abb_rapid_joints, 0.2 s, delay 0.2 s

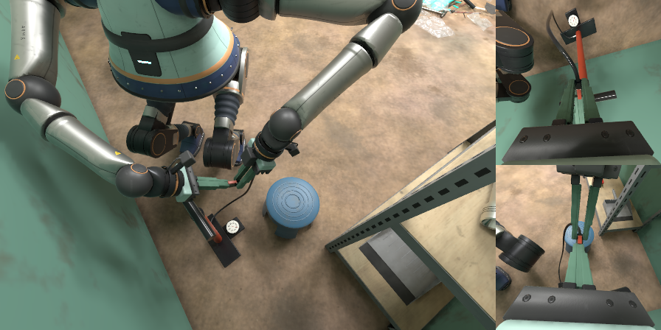R joints 69 -10 -94 56 -63 56 -71, 349 231 541, -38 61 -69, 85 53 0, 0. L joints 64 90 -97 128 80 -36 -23, 327 269 528, 27 -42 -87, 85 53 1, 13. Torso joints 36. Camera 566 363 1117, -44 -12 -89, -21 98 -3
T_ROB_R: MoveAbsJ [69.2,-10.1,-93.8,56.3,-63.3,56.2,-71.4], vmax, fine, tool0;
T_ROB_R: g_MoveTo 0.0;
T_ROB_L: MoveAbsJ [64.0,90.0,-96.6,128.4,80.2,-36.2,-22.6], vmax, fine, tool0;
T_ROB_L: g_MoveTo 12.7;
Set_torso [36.3];

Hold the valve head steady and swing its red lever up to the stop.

T_ROB_R: MoveAbsJ [70.5,-11.2,-93.6,57.3,-63.4,55.8,-69.1], vmax, fine, tool0;
T_ROB_L: MoveAbsJ [64.1,89.8,-96.6,128.3,79.8,-36.4,-22.2], vmax, fine, tool0;
T_ROB_L: g_MoveTo 0.4;
